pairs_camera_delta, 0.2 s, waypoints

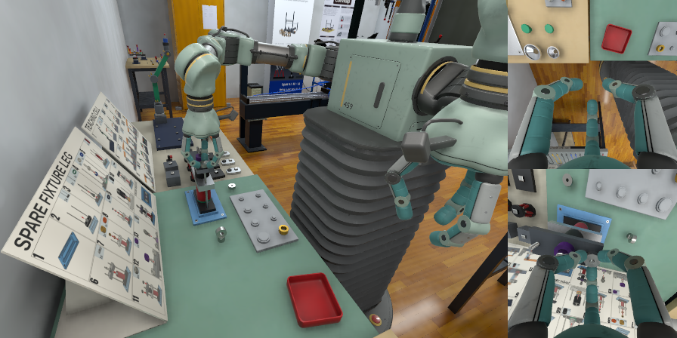R -133 -20 648, -7 82 57, 9 57 -82, 19, tips 0 -18 146, 15 9 146, -16 8 146. L 223 64 306, -4 85 52, -79 -34 51, 36, tips 0 26 146, 22 -13 147, -22 -13 147. Base. Camera 505, 4 -86 -51

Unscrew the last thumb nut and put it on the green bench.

R: position x=+1 y=+0 z=-1 rotation rx=+1.0 ry=-11.9 rz=-8.4 grip=-15 thumb thumb_x=+0 thumb_y=+7 thumb_z=-4 index index_x=-9 index_y=-7 index_z=-6 middle middle_x=+13 middle_y=-6 middle_z=-7 | L: position x=+0 y=+0 z=+0 rotation rx=-0.3 ry=+0.6 rz=+0.6 grip=+1 thumb thumb_x=+0 thumb_y=+0 thumb_z=+0 index index_x=+0 index_y=-1 index_z=+0 middle middle_x=+0 middle_y=+0 middle_z=+0 | base forward=+0 left=+0 turn_left=+0.0
